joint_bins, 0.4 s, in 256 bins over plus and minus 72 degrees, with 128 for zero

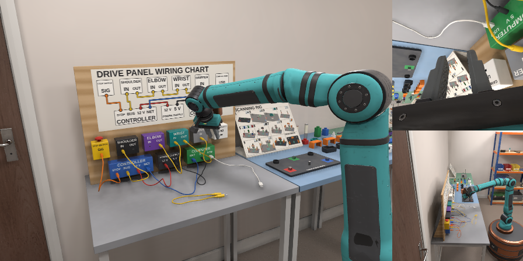R joints -33 2 97 -36 73 82, 678 248 205, 43 -39 -81, 66 75 -1, 26. Camera -416 562 517, 95 -20 -24, -22 -98 -4

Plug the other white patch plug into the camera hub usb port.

137 116 141 149 99 70 60
